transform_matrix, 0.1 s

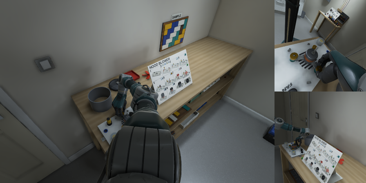R 224 -617 927, -6 6 -100, 32 95 4, 15, tips 14 33 123, 24 62 125, 5 63 124, -9 40 61, -20 39 56. Base. Head -83 43. Camera 61 -91 1628, 9 -72 -68, -99 -12 0
matrix: -0.945 0.322 -0.060 0.224 0.319 0.946 0.059 -0.617 0.076 0.036 -0.996 0.927; gripper: 0.015; thumb: 0.014 0.033 0.123; index: 0.024 0.062 0.125; middle: 0.005 0.063 0.124; ring: -0.009 0.040 0.061; little: -0.020 0.039 0.056
base: 0.000 0.000 0.000
head: -1.449 0.747

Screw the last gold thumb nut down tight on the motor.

matrix: -0.878 0.476 -0.057 0.224 0.473 0.879 0.060 -0.616 0.079 0.026 -0.997 0.928; gripper: 0.000; thumb: 0.019 0.064 0.109; index: 0.021 0.047 0.119; middle: 0.005 0.046 0.117; ring: -0.010 0.040 0.059; little: -0.021 0.039 0.054
base: 0.000 0.000 0.001
head: -1.448 0.747
